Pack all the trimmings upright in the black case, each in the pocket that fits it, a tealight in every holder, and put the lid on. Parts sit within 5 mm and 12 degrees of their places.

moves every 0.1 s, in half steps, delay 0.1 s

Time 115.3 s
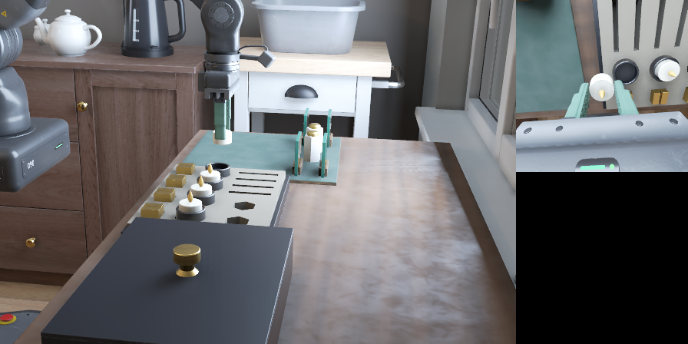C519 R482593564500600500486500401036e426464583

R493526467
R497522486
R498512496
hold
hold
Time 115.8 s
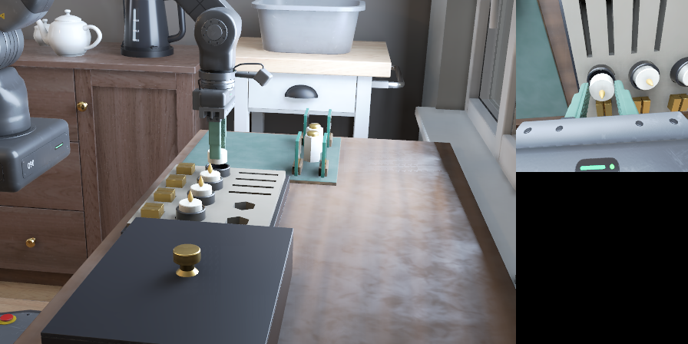C519 R481599555500600500486500401036e430467578

hold
hold
hold
R498500502
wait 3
R500502502
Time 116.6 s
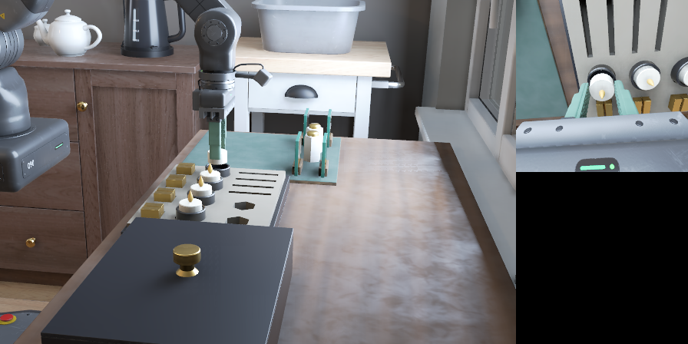C519 R481600555500600500486500401036e430467578

R500504502
R500510500
R498514500
R498516500
R498516500
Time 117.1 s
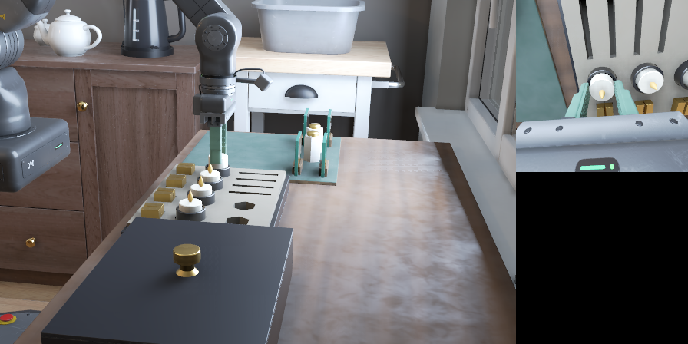C519 R481602555500600500486500401036e432468578

R498510500
hold
hold
R498498500500500500510
hold
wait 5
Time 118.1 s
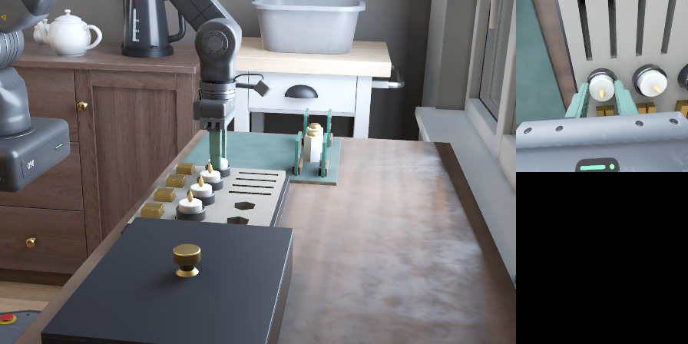C519 R481604555500600500486500401036e433470578

hold
hold
R498488500
R500476500
R502464504
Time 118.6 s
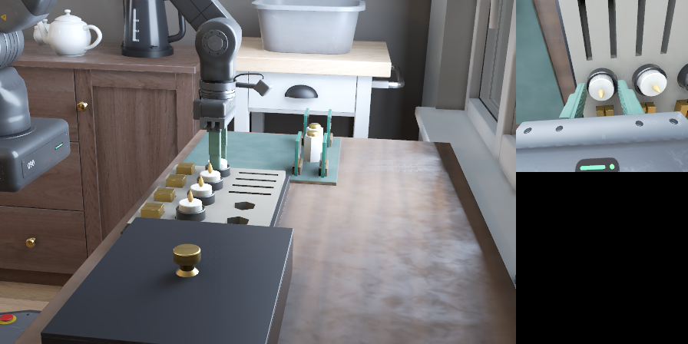C519 R481603555499600500486500401046e433469578

R507456511500498500503
R525448528500494498500
R542444544500490500500
R556454559500484500500
R565468568500482500503
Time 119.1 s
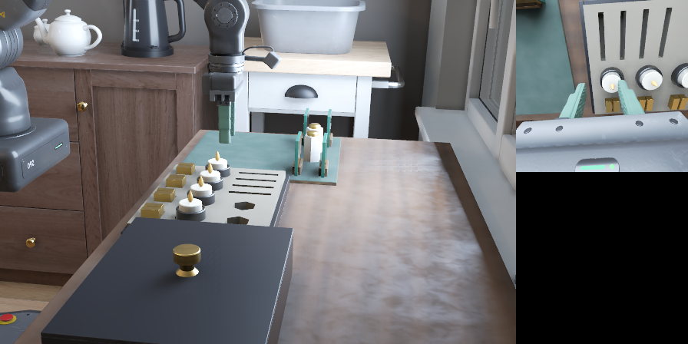C519 R487591561500600500490500400046e427465582

R569482572500482500500
R571490573502480500500
R571496573502480500500
R569498574500480500500
R569504574500480498500
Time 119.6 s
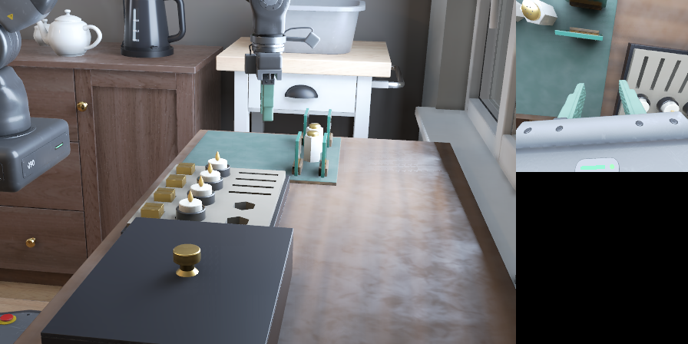C519 R506586581500600500508500400049e434470591

R569508574502482498500
R569516570502482500500
R564522564500482500500
R549532552
R534536537500496498500
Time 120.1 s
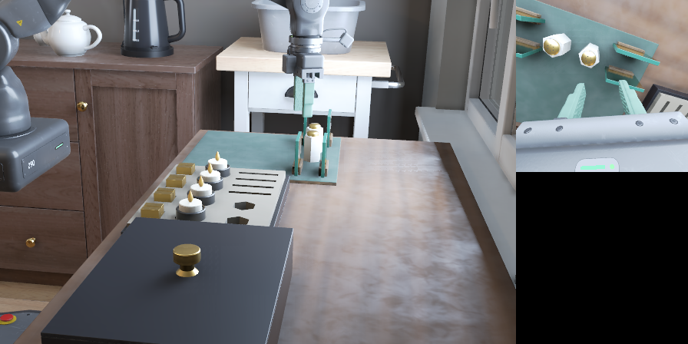C519 R526590600499600500526500404049e446484602

R518532518
R507524505
R500510500
R498502500
hold
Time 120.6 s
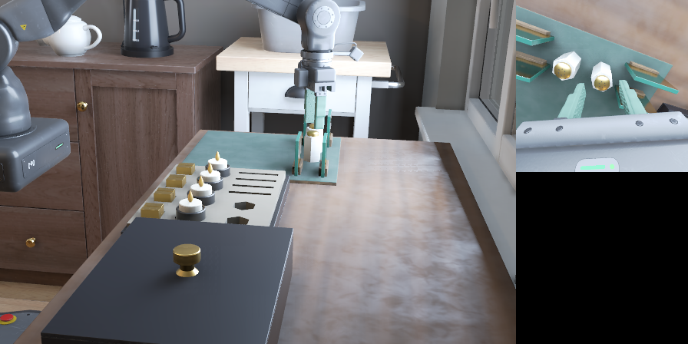C519 R531598606500600499528499404049e451491605

hold
hold
hold
R498498496
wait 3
R496522498
R496544498
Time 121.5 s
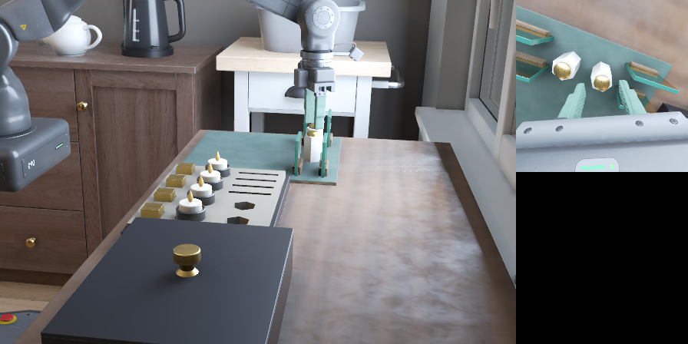C519 R531598606500600499528499404049e451491605

R498552498
R498542498
R498524498
hold
hold
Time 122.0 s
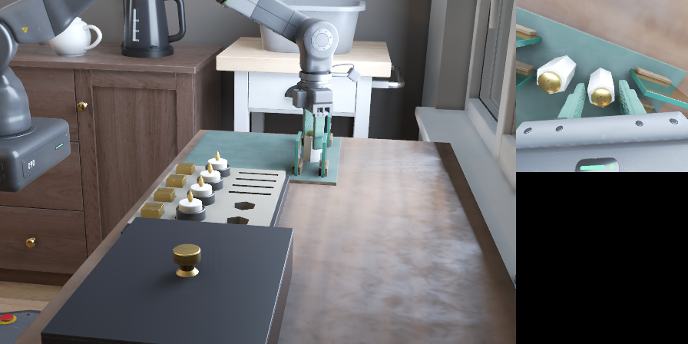C519 R530609605500600499528499404049e454497606

R498498500502500500481
hold
R500498498500500500500
hold
hold
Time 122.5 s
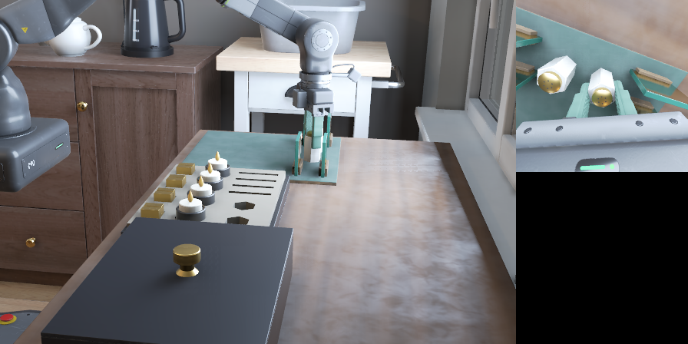C519 R530609605500600500528500404034e454497606

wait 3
R498478498
R498456498
R495428492
R492410481
R482408458
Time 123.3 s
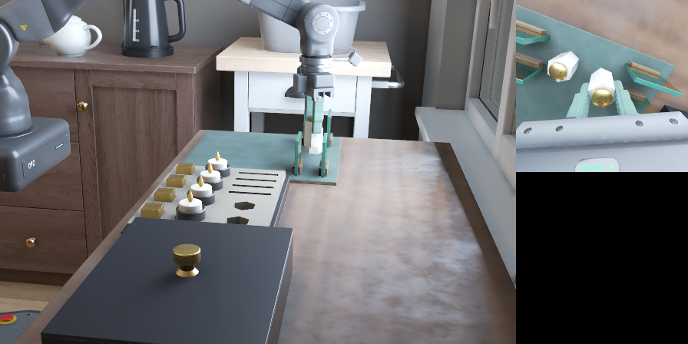C519 R530598604500600500528500404034e451492605

R474422436500498500500
R468454415
R464484399500496500500
R462500393
R460500395500498500500
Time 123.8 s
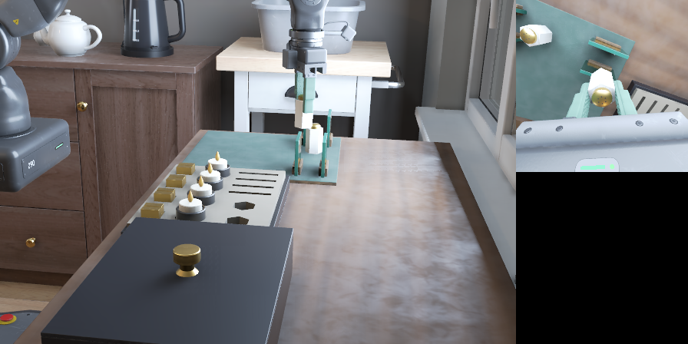C519 R523584583500600500530500405034e443479594

R460500395498498500500
R462502393498496500500
R462502395
R460500395500498500500
R460502395500496500500
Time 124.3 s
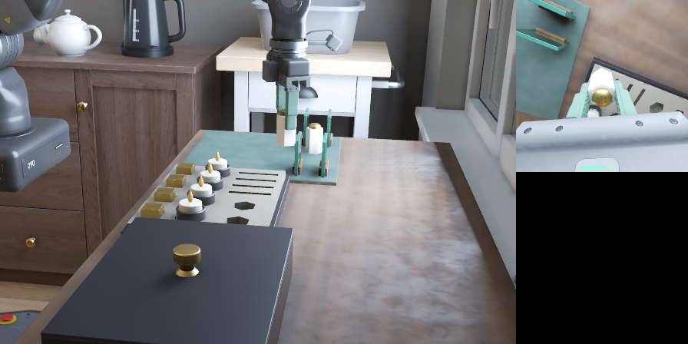C519 R512585554500600500532500405034e439475579

R460502395
R462502395498498500500
R462500395498498500500
R460502395500496500500
R460506397
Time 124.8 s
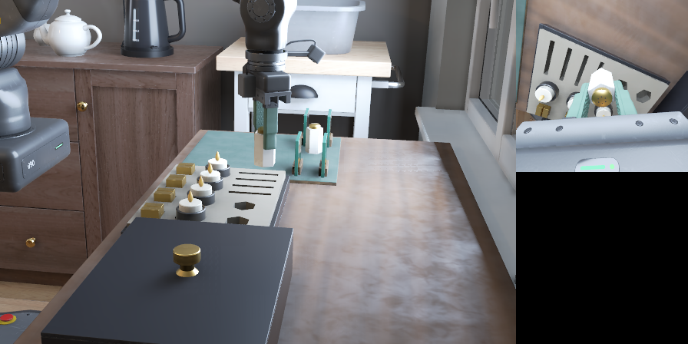C519 R502586525500600500535500406034e436475564

R462516399498498500500
R465524405498498500500
R470534422
R479540446
R487536471
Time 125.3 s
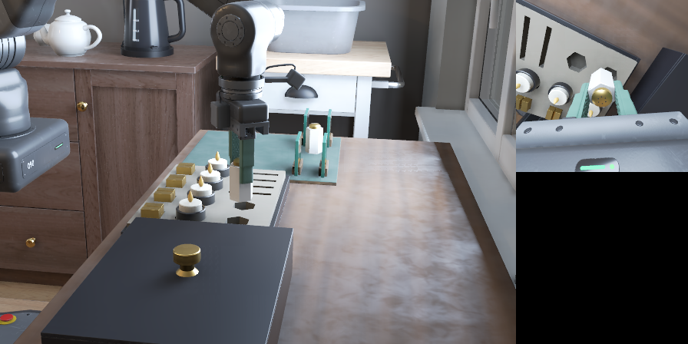C519 R493593499500600500537500407034e435480549

R493526491
R498512500
hold
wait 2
R498498502
hold
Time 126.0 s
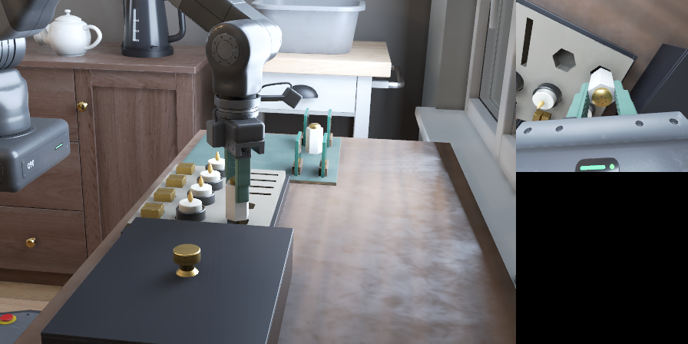C519 R492598497500600500537500407034e437483546

R498498504
R499498506
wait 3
R498500500
R500504500
R500510502
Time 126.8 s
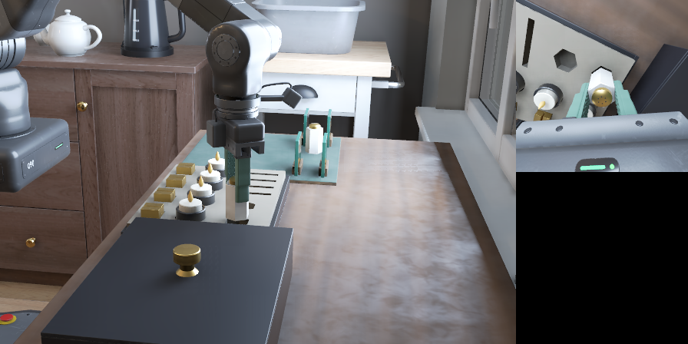C519 R492599497500600500537500407034e437483546

R498514502
R498524502
R498532502
R498524502
hold
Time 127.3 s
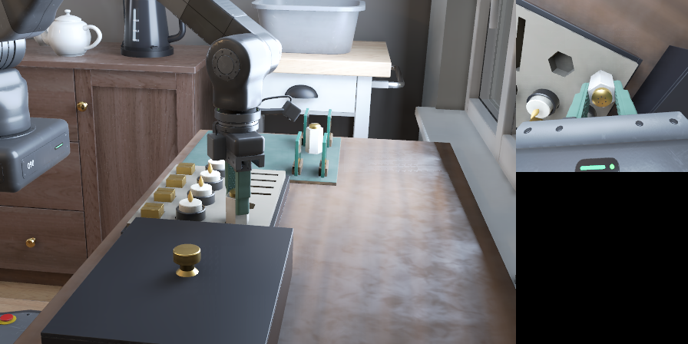C519 R492605497500600500537500407034e439486545

hold
R498498500500500500510
hold
hold
hold
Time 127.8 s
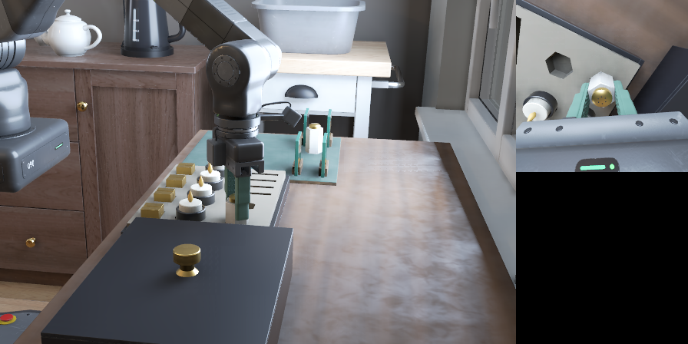C519 R492606497500600500537500407034e439487544

hold
hold
R500496502
R500488502
R498476502
R498468502
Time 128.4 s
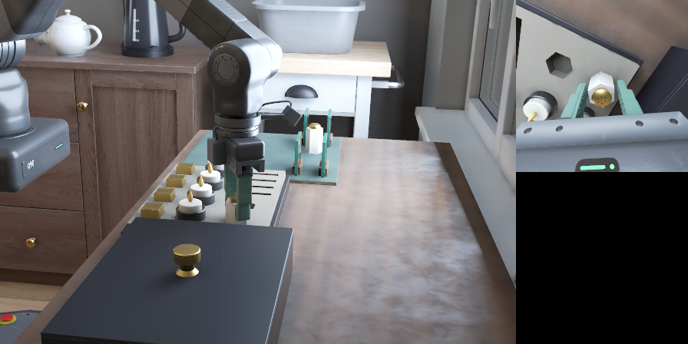C519 R492605497500600500537500407044e439487545

R499460506500500500504
R504446520500502500500
R512436539500504500500
R521444568500506500500
R529458592500510500500
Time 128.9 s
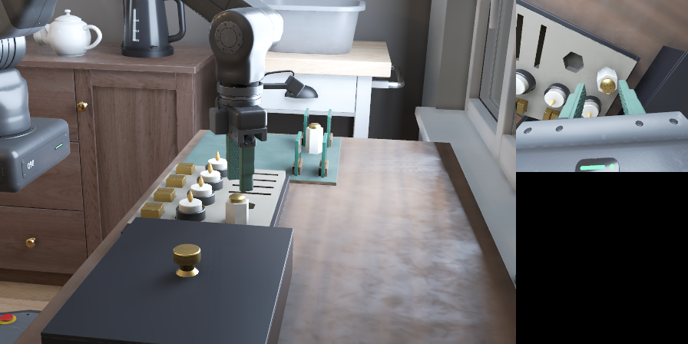C519 R493593501500600500536500407048e435480549

R532472601500512500500
R532482603500512500500
R532490603500514500500
R532494603500514500500
R532496603502512500500
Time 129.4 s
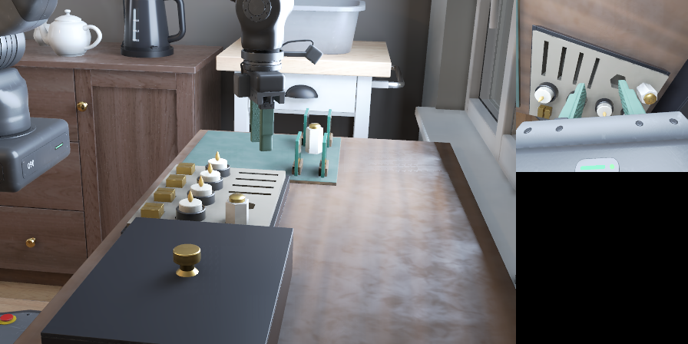C519 R502586528500600499525499403048e435474565

R534496605502512500500
R534496605500512500500
R532496603500512500500
R532496603502514500500
R532496603502514498500
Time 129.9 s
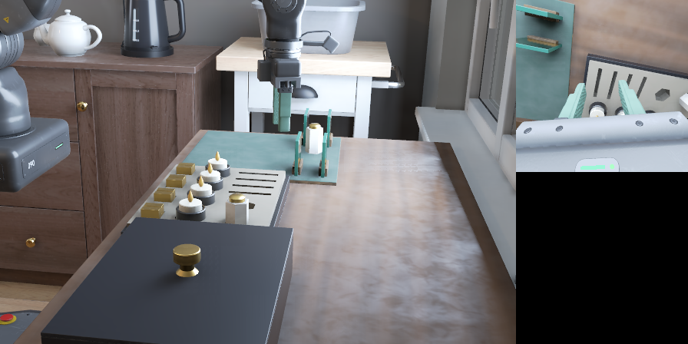C519 R512585557500600499513499401048e438474580

R532498603500512498500
R532500603500512500500
R534502603500512500500
R534504603502512500500
R532508601502512500500
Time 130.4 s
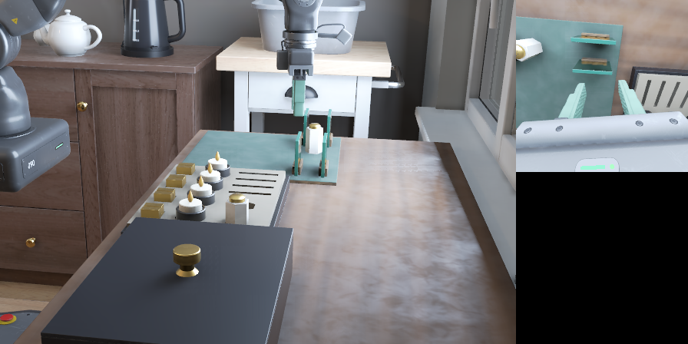C519 R521585586500600499501499400048e442478594

R532512601500512500500
R532518599500512498500
R529526594502510498500
R523532574
R517536555
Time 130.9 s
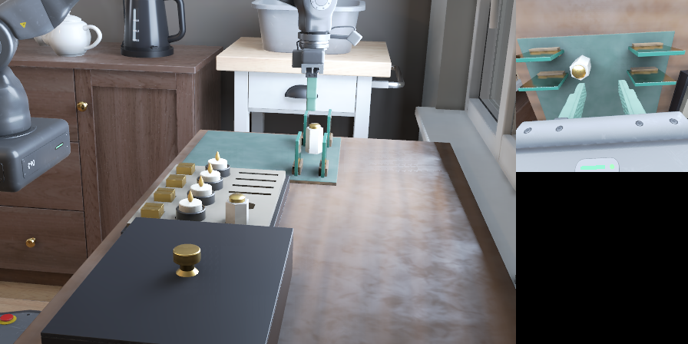C519 R530590614500600499489499401048e448488609

R509532531
R503526512
R498512500
R498502498
hold
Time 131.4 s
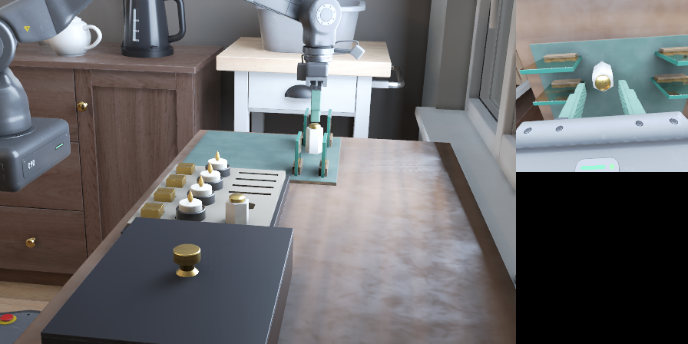C519 R533598622500600500489500401048e451495613

hold
hold
hold
R498496496
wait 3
R498522498
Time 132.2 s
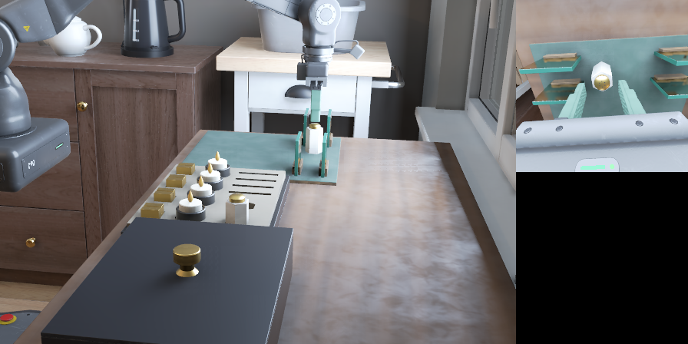C519 R533597622500600500489500401048e451495613

R498546498
R498554498
R498544498
R498524498
hold
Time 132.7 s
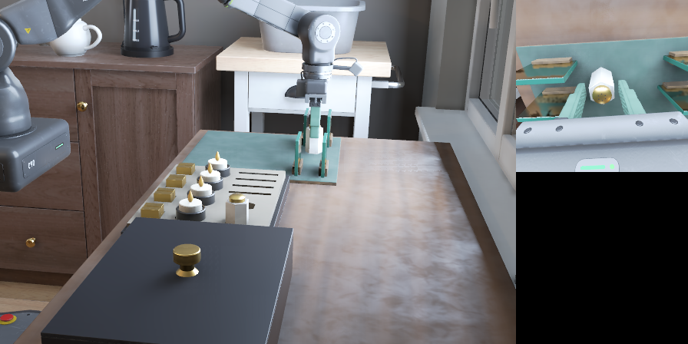C519 R533608621500600500489500401048e454500614

hold
R498496498500500500482
hold
hold
hold
hold
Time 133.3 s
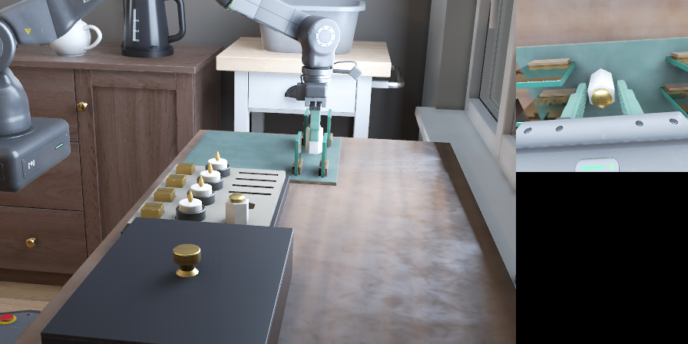C519 R533609621500600500489500401034e454501614

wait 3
R498480498
R497460494
R492434483
R487420467500496500500
R479418448500492500500
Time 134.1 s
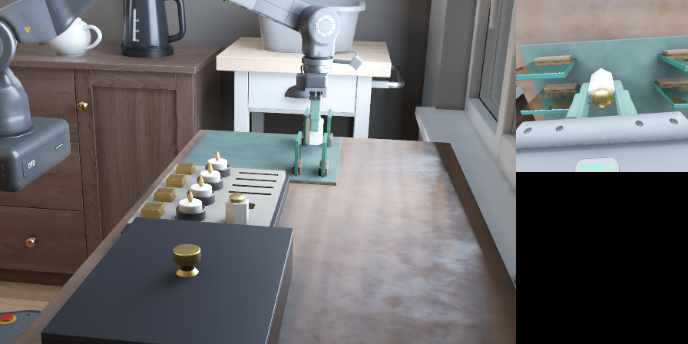C519 R532601620500600500489500401034e452496613

R471428428500490500500
R467444413500488500500
R465460405500488502500
R462474401500486502500
R462482399498486500500
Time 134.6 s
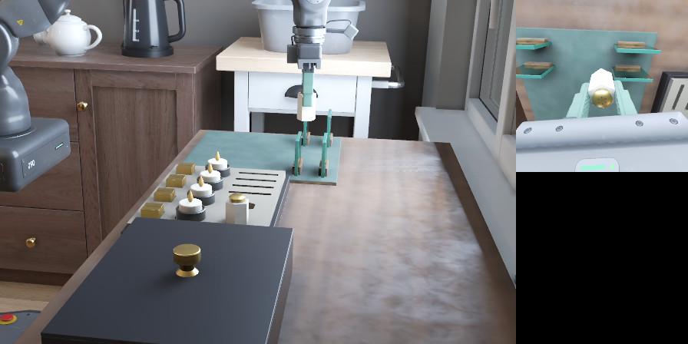C519 R525584600500600500499500400034e444481601

R462490399498486500500
R462496399500486500500
R462500397500486500500
R462504397500486500500
R462506399498486500500
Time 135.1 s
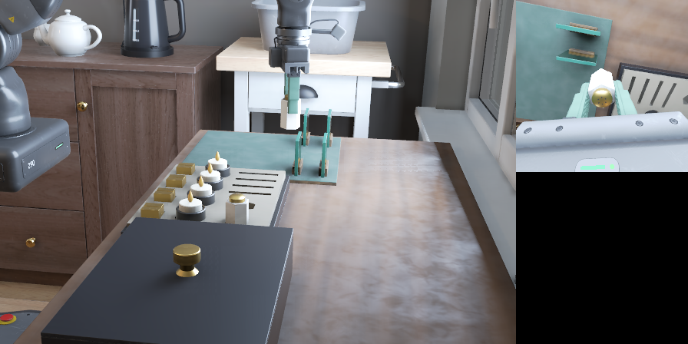C519 R515582572500600500513500401034e438474587

R462508399498486500500
R462510399500486500500
R462514399500486500500
R462516401498484500500
R462518401498486500500
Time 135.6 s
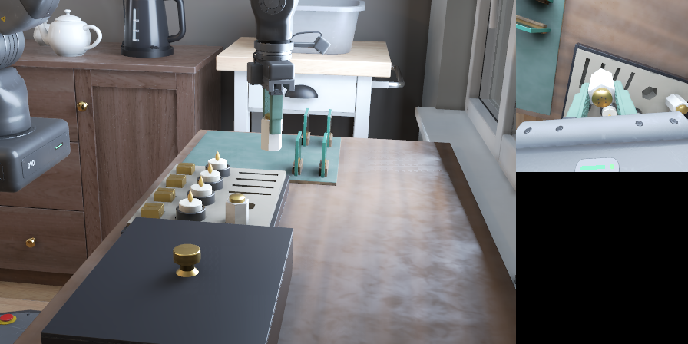C519 R505585544500600500526500404034e436473573

R463524403500488500500
R465528409500488500500
R473532424
R479534444
R487530469
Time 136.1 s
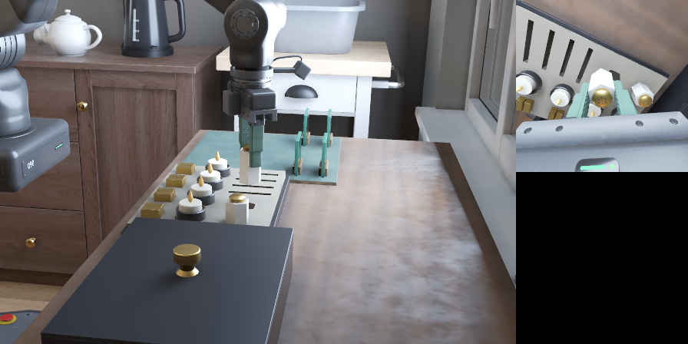C519 R496593518500600500537500407034e436476558

R493524489
R496512498
hold
hold
hold
hold
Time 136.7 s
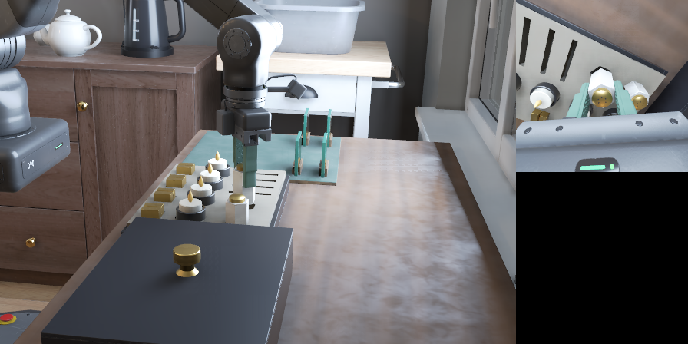C519 R495598514500600500537500407034e438479555

hold
R498498504
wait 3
R500502502
R500506502
R498510500
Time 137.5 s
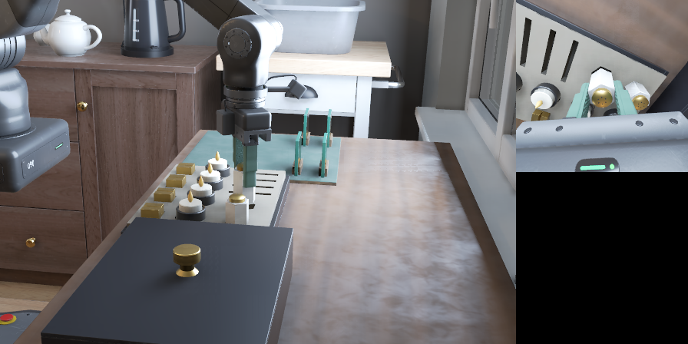C519 R495599514500600500537500407034e438479555

R498514500
R498524502
R498532502
R498522500
R498506500
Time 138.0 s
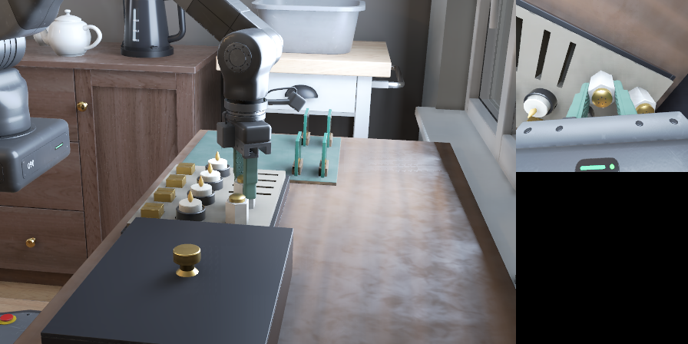C519 R495605514500600500537500407034e440483554

hold
hold
R498498502500500500510
hold
hold
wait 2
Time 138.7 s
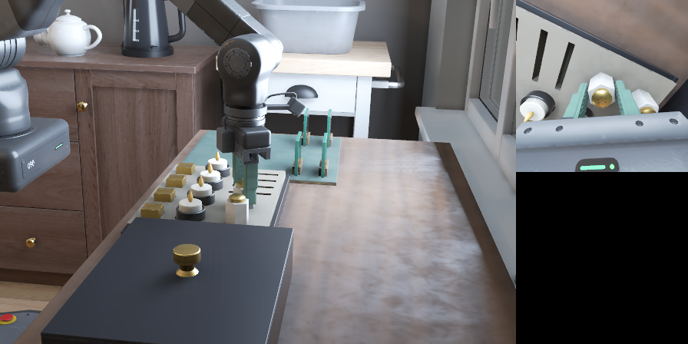C519 R495606514500600500537500407044e441483554

hold
R500496500
R500488500
R498478502
R498468502
R498460504500498500478
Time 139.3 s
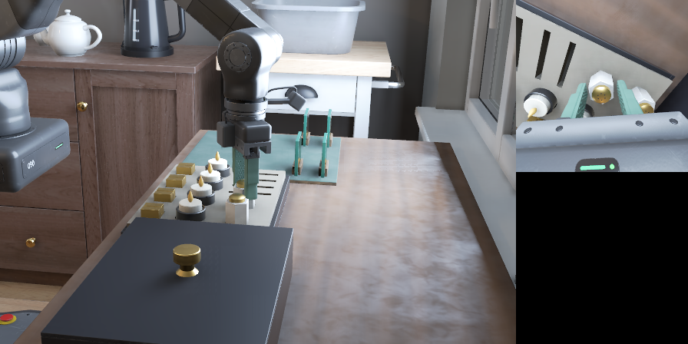C519 R495603514500600500537500407044e440482554

R504446516500494500500
R509436531500488500500
R519442554500478500500
R525460574500470500500
R528476582500466500500
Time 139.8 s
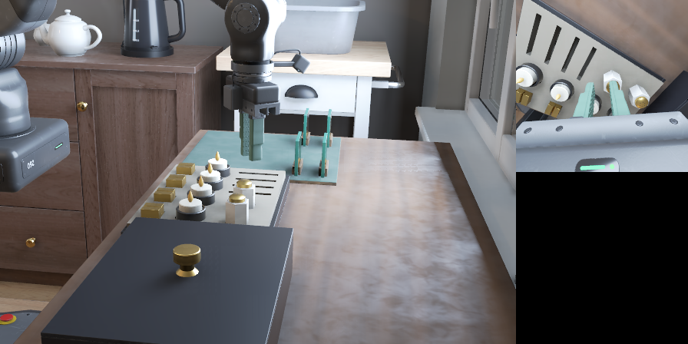C519 R498588523500600500548500413022e435475560

R528486580500464500500
R528494580500464500500
R528498580500464500500
R528502580500464500500
R528504580502466500500
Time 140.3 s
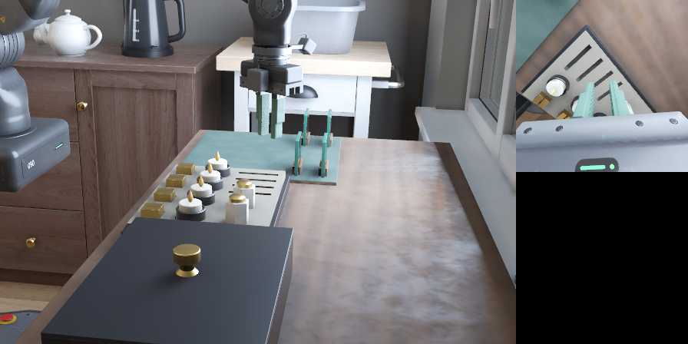C519 R506586545500600499575500434022e436473572

R528506580502466498500
R530508580500464498500
R528508580500464500500
R528510580500466500500
R528512578500466500500
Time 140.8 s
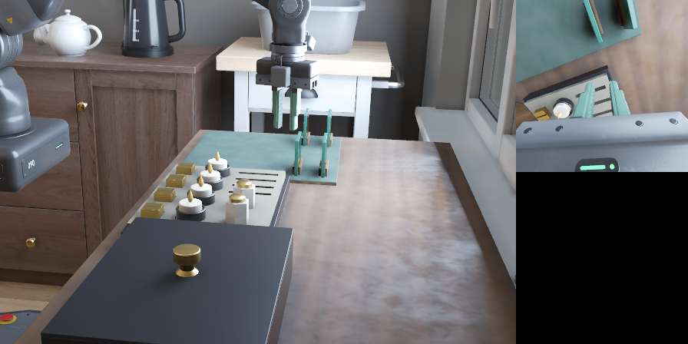C519 R514589567500600500593500463022e440476584

R528514578500466500500
R525516570502474500500
R520518556502486498500
R512518537500494498500
R506516520500498500500
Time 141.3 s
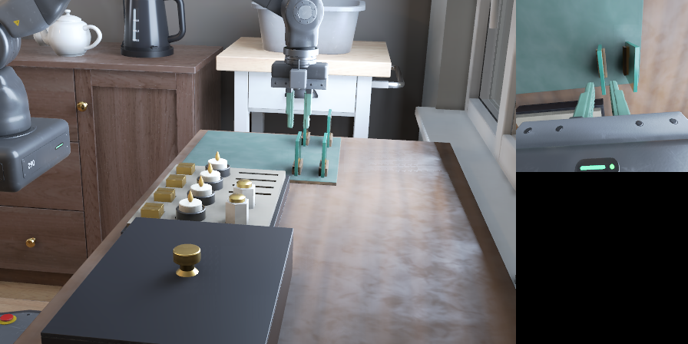C519 R521594586500600500599500485022e445481594

R501508508
hold
hold
hold
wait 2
R498500496
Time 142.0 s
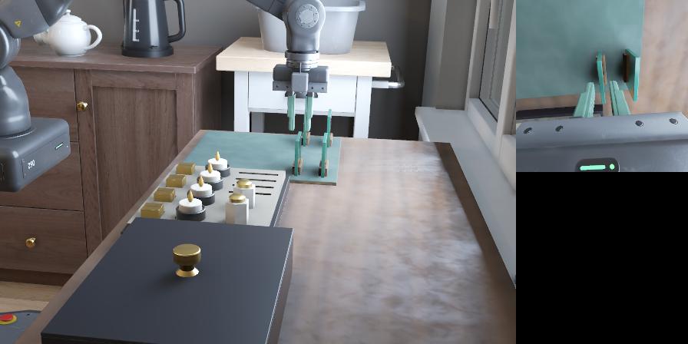C519 R522595588500600500599500485022e446483595

hold
hold
hold
R498518498
R498536498
R498542500
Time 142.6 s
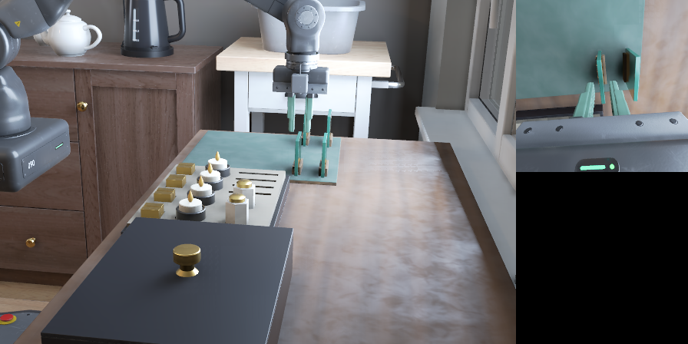C519 R522597587500600500599500485022e447484595

R498536500
R498520500
hold
hold
R498500498500500500485
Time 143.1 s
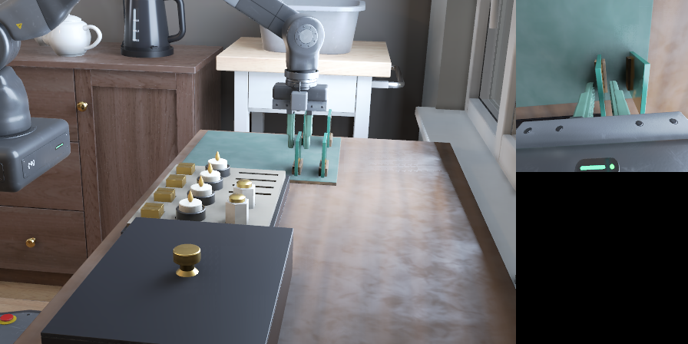C519 R522605587500600500599500485022e450488596

hold
hold
hold
hold
hold
